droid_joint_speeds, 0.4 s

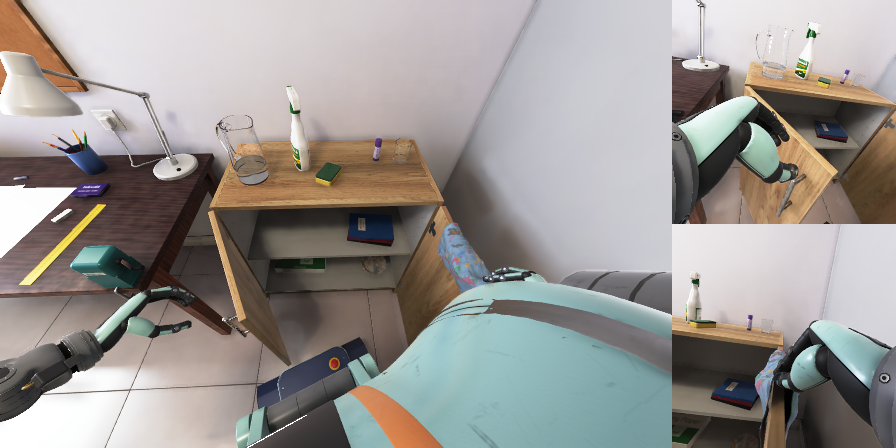R joints -58 -1 50 120 125 -33 -63, 186 -477 831, 68 17 -71, 68 -49 54, 0, tips 13 41 125, 21 51 126, 4 53 125, -12 50 121. L joints 42 79 -83 121 -38 5 150, 394 199 849, -10 -73 -68, -97 22 -10, 36, tips 14 -22 125, 21 -72 125, 4 -73 125, -13 -73 122. Torso joints 405. Camera 118 -31 1345, 58 -26 -77, -40 -92 0

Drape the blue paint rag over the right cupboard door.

[-0.02, -0.03, 0.02, 0.01, 0.01, -0.03, -0.01, 0.59, -0.003, -0.100, 0.013, 0.002, 0.084, 0.010, -0.001, 0.062, 0.004, 0.000, 0.061, 0.003, -0.37, -0.17, 0.29, -0.13, 0.15, -0.16, -0.09, 0.62, 0.000, 0.000, 0.000, 0.000, 0.000, 0.000, 0.000, 0.000, 0.000, 0.000, 0.000, 0.000, 0.000]
